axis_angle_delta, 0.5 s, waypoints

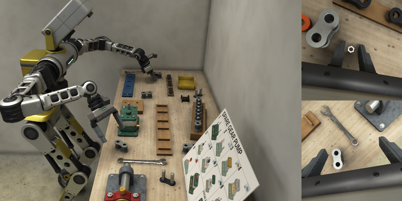R 415 -410 133, 52 -27 -81, -46 -89 0, 110. L 531 438 21, 51 13 -85, 24 -97 0, 28. Base. Camera 642 -1411 826, -6 88 -47, 100 8 2

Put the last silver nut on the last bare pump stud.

right position: 0.0 0.0 0.0; gripper: 11.0
left position: 0.0 0.0 -0.3; rotation: 0.17 -0.24 -0.96 0.4; gripper: 0.0
base: 0.0 0.0 0.0
